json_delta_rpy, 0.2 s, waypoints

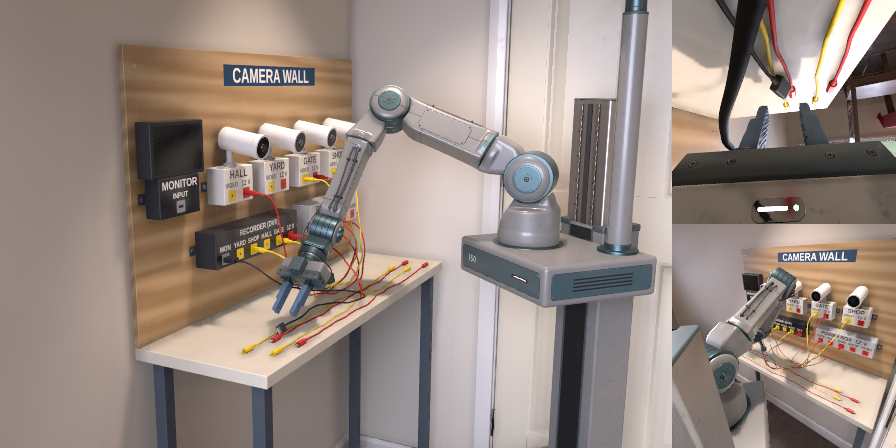R 653 -47 56, 59 47 -66, -62 79 1, 36. Base. Camera 1076 1418 542, -34 -92 -19, -94 35 0

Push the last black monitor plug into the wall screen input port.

{"arm": {"position": {"x": 10.7, "y": 5.6, "z": -25.1}}, "base": {"forward": -0.1, "left": 0.0, "turn_left": 0.0}}
